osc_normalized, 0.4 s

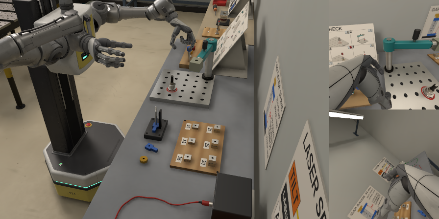R 493 -406 1188, 99 13 -3, 13 -99 8, 104, tips 9 -10 133, 25 112 135, 7 113 135, -11 113 131. L 608 61 996, 3 -49 -87, -98 -20 8, 36, tips 13 -15 127, 16 -87 128, 7 -47 80, -11 -43 71. Base. Camera 839 -1267 1621, -19 78 -60, 97 24 0

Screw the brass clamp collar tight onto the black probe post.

[0.000, 0.000, 0.000, 0.000, 0.000, 0.000, -1.00, 0.000, 0.000, 0.000, 0.000, 0.000, 0.000, 0.000, 0.000, 0.000, 0.000, 0.000, 0.000, 0.008, 0.574, 0.019, 0.012, -0.052, 0.286, 0.30, 0.000, 0.000, 0.000, 0.000, 0.000, 0.000, 0.000, 0.000, 0.000, 0.000, 0.000, 0.000, 0.000, 0.000, 0.000]
